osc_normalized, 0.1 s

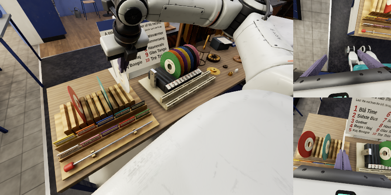R 497 -239 1018, 47 -7 -88, -15 -99 0, 1. L 270 280 1062, 0 0 -100, 12 -99 0, 128. Base. Head -41 49. Camera 129 -51 1299, 50 -43 -75, -65 -76 0

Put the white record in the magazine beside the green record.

[-0.068, -0.087, 0.041, 0.001, 0.001, 0.008, 1.00, 0.000, 0.000, 0.000, 0.000, 0.000, 0.000, -1.00, 0.000, 0.000, 0.000, 0.000, 0.000]
